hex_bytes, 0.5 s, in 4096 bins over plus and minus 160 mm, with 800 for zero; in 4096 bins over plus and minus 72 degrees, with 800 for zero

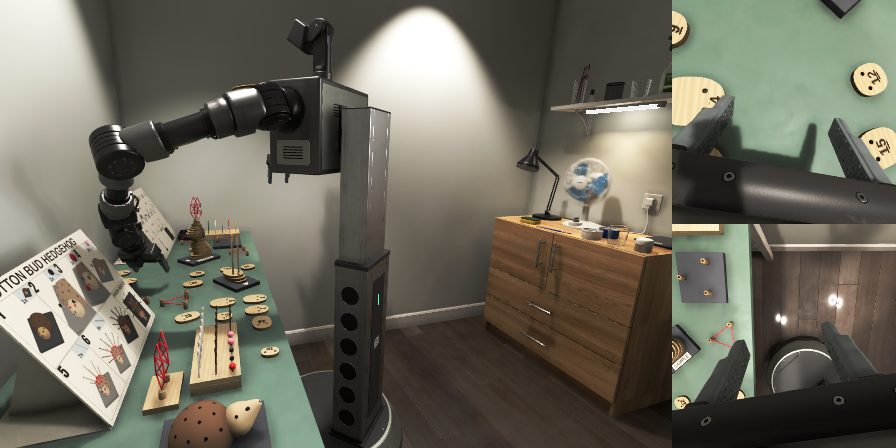R -268 159 1628, -13 97 22, 85 0 52, 72. L -629 420 1132, 0 78 63, 100 -1 2, 94. Base. Camera 480, 0 22 98, 100 -2 0

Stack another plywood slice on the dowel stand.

80080080080080080058880535F8DA8DA81A6FD256800800800
